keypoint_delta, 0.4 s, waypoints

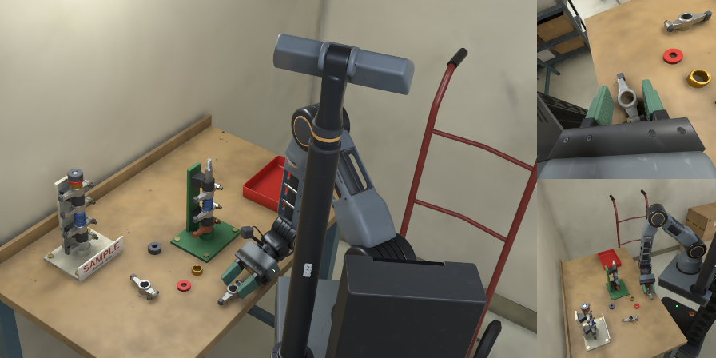R 15 1172 1170, -67 42 -61, -67 1 74, 46. Base. Camera 1202, 5 59 81, 100 -8 0

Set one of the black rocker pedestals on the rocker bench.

R533420536434501559478501595 B500500500
